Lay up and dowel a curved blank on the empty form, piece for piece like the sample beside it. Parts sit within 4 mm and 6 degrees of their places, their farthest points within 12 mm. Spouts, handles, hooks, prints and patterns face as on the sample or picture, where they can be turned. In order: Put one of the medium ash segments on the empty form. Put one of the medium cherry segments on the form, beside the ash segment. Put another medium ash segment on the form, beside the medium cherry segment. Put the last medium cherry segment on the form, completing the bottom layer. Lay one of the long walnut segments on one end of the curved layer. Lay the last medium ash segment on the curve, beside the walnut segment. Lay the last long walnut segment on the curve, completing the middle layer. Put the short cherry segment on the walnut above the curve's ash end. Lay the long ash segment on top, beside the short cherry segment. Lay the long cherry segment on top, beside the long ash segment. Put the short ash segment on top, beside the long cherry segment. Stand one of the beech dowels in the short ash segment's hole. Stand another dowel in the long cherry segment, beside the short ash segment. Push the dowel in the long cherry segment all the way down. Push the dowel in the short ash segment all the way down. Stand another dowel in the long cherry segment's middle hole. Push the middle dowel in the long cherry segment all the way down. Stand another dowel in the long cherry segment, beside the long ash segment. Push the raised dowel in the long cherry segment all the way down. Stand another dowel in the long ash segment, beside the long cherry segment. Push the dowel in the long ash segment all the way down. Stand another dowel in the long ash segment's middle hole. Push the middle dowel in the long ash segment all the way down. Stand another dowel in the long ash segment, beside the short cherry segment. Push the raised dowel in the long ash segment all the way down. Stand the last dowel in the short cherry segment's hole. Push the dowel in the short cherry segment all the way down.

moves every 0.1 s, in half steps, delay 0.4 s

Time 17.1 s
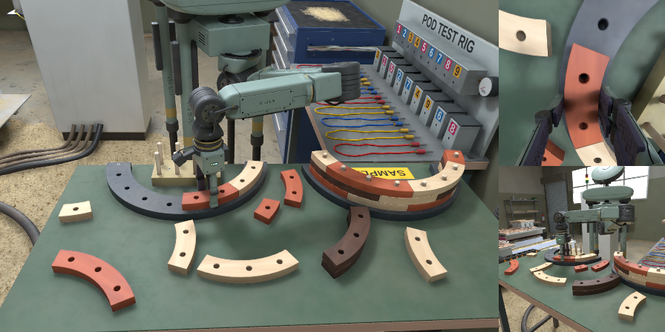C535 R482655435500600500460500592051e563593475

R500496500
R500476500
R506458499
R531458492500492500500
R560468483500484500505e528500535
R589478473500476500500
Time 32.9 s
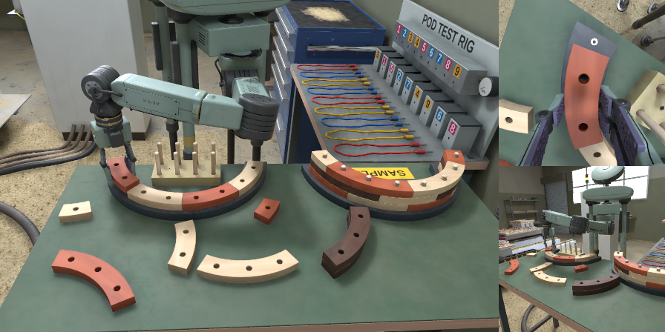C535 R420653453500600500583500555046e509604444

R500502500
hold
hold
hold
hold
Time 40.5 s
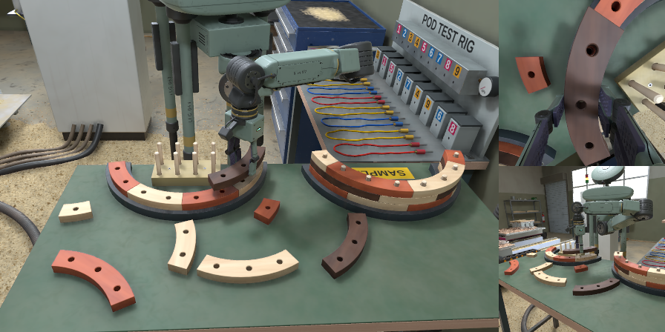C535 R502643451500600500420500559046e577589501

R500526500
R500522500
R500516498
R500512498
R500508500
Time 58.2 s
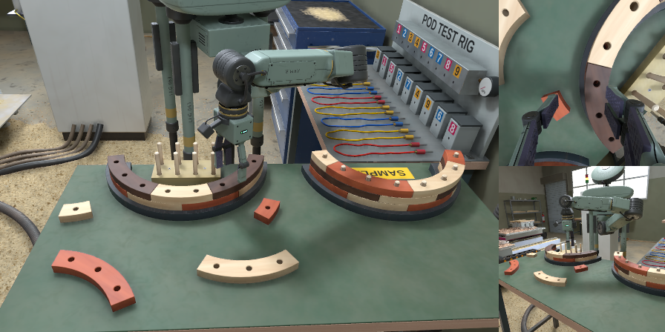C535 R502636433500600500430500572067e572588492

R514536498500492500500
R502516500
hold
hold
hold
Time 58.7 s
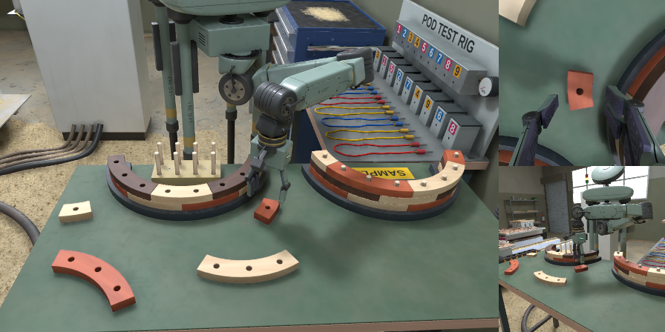C535 R519651431500600500410500544067e578593499

hold
R500520500
R500540500
R500546500
R500538500500500498460
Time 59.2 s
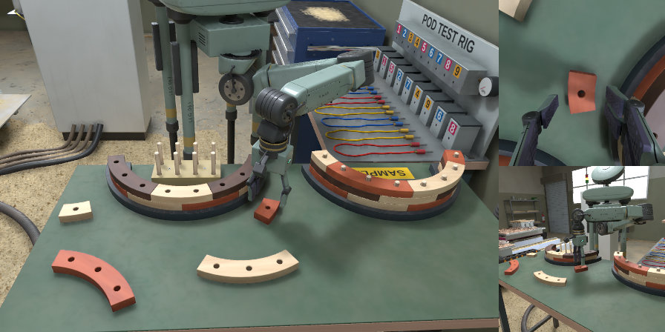C535 R519652431500600500410500543067e578594499

R500520500500500498460
R500506500500500500460
R500500500500500500460
R500500500500500500460
R500500500500500500460
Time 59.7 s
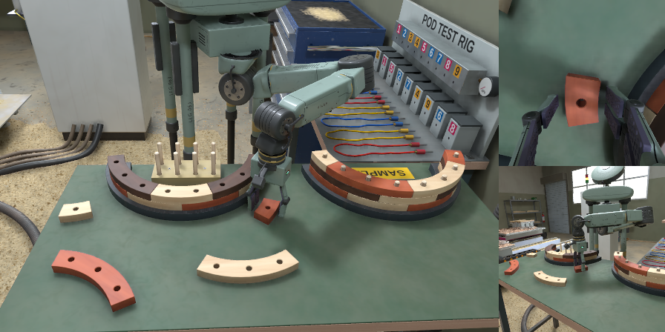C535 R519661431501600500410500543063e578597498

R500500500500500500490
R500500500500500500490
R500494500500500500490
R500466502
R499430510500498500500
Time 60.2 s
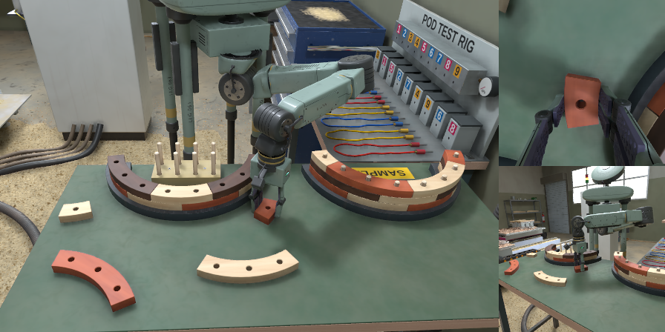C535 R519661431500600500410500543046e578597498

R492400533500496500500
R485390558500492500500
R476404587500488500500
R473430610502486500500
R470464620502486500500
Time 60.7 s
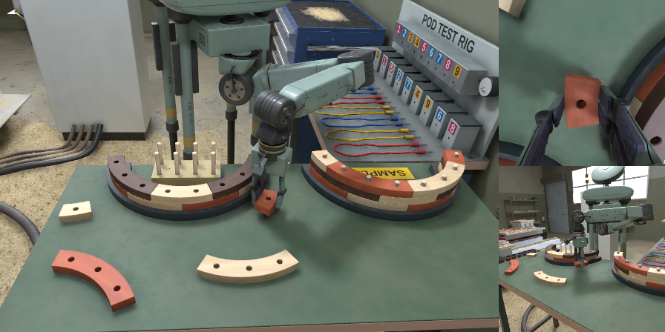C535 R518649433500600500409500542046e578591501

R473492610502486502500
R480518581502490502500
R488530550502494502500
R492524521e506512503
hold
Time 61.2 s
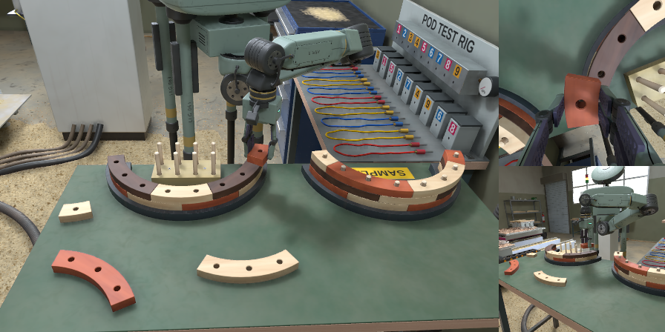C535 R511633460501600499405501531045e579582520

hold
hold
R500512500502498500500e505512493
R500524500e508524487
R500526500e510530485
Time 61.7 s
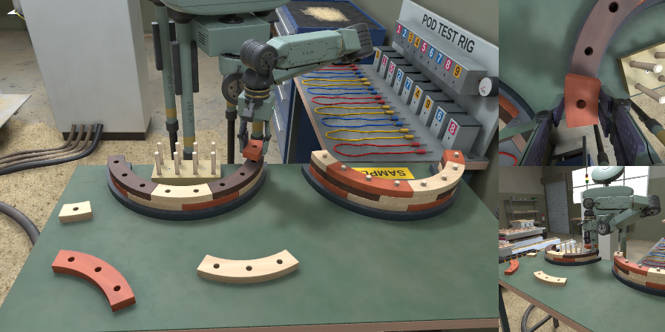C535 R510637466500600500404500529045e580584523

R500522500e510530485
R500516500e507520489
R500514500e503510496
Re500502500
R500502500500500500516
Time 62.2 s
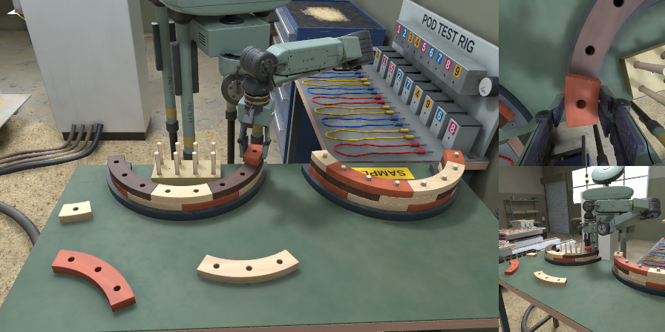C535 R510642466500600501404500528045e582589520

hold
hold
hold
hold
hold
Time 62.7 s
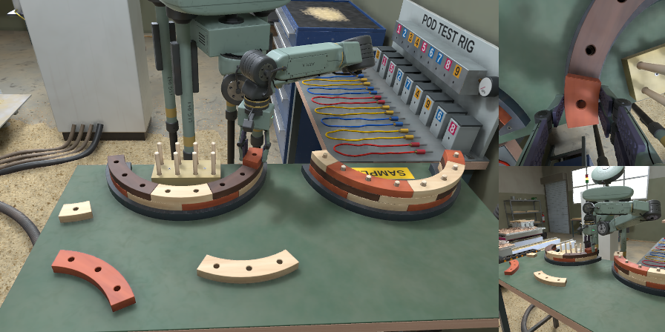C535 R510644466500600501404500528053e582590519

R500496500
R500476500
R500456496500502500500
R499454472500510500500
R499466442500522500506
R497482408500536500500
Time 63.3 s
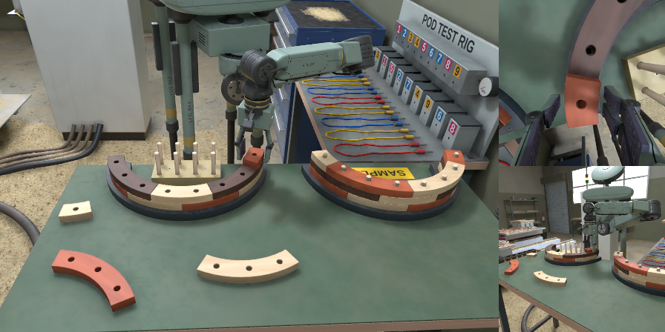C535 R510643466500600501404500528062e582590519

R496496388500544500500
R495508376500550500500
R497514373498550500500
R497520375498550500500
R497522373498550498500
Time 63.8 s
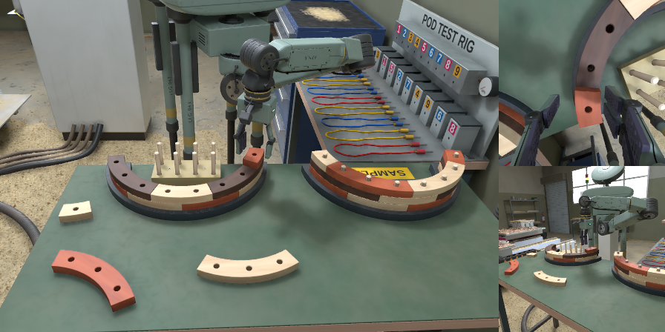C535 R509634452500600501411499546068e578589505

R495526376498550498500
R495528376496550500500
R497532377496548500500
R498536381498546500500
R497538390498544500500
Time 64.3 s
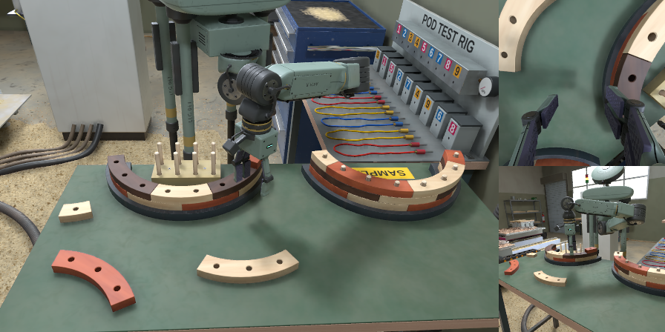C535 R508638420500600502440499580068e568596481

R497538408496538500500
R498534432496528498500
R499530456496518498500
R499520478
R501508494498502500500
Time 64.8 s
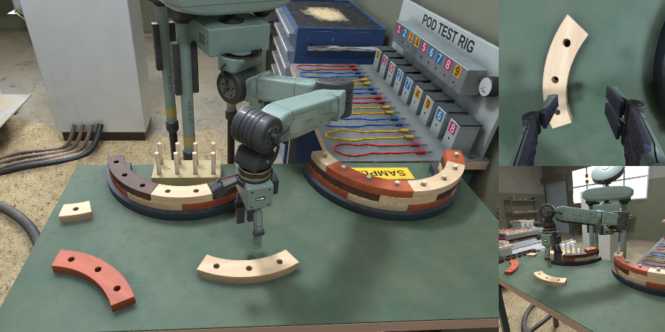C535 R507647390499600502477498597068e553603463

hold
R500500500
R500504500
R500520500
R500538500
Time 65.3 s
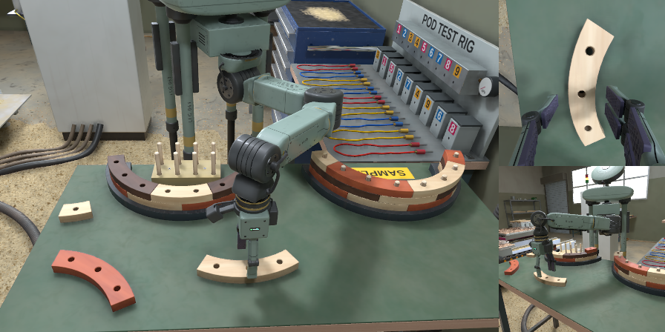C535 R507652382500600500488500599068e550605460

R500544500
R500538500500502500460
R500520500500500500460
R500508500500500500460
R500500500500500500460
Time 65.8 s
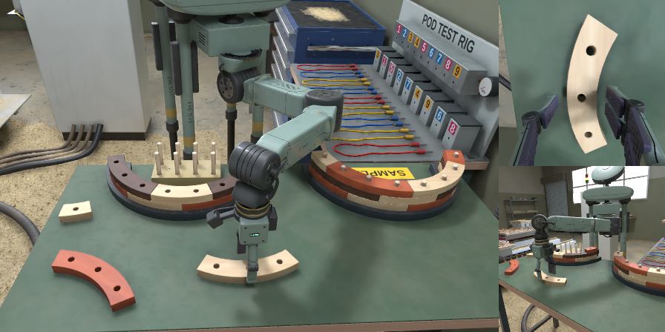C535 R507658382500600500488500599068e551608460

R500500500500500500460
R500500500500500500460
R500500500500500500490
R500500500500500500490
R500496502500500500490
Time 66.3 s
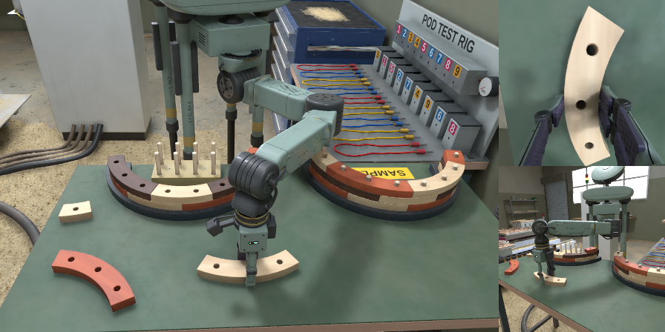C535 R507661382500600500488500599046e551609460

R497478510500498500500
R493458525500494500500
R482442553500488500500
R471436580500480500500e532472532
R466436601500476500500
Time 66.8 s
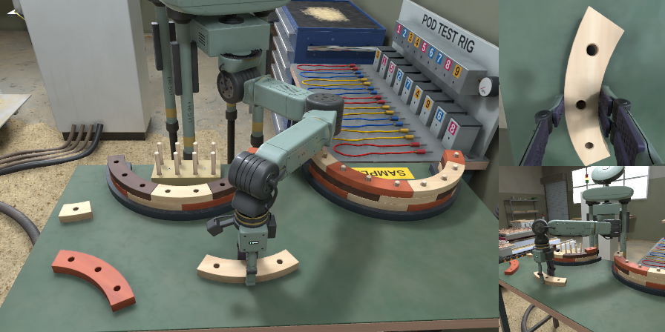C535 R507660383500600500488500599046e552609460

R463440609502474500500
R463448611502474502500
R461452611502472502500
R461456613502472500500
R463462609502474500500
